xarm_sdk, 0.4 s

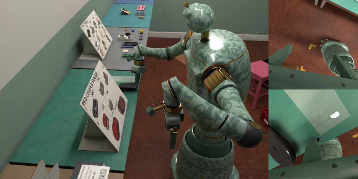R 432 -275 14, 10 14 -98, -50 -85 -17, 0. L 339 442 196, 0 0 -100, 0 -100 0, 110. Base. Camera 502 1223 903, -3 -85 -53, -100 4 -1
right.set_servo_cartesian([432.4, -275.0, 13.6, -169.9, -0.8, -30.8])
right.set_gripper_position(0)
left.set_servo_cartesian([338.7, 442.1, 196.2, 179.9, -0.1, 0.0])
left.set_gripper_position(850)
base.move(0.0, 0.0, 0.0)

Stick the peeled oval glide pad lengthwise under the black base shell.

right.set_servo_cartesian([422.0, -289.8, 9.1, -171.0, -0.4, -13.3])
left.set_servo_cartesian([339.0, 441.4, 196.6, 180.0, -0.1, 0.0])
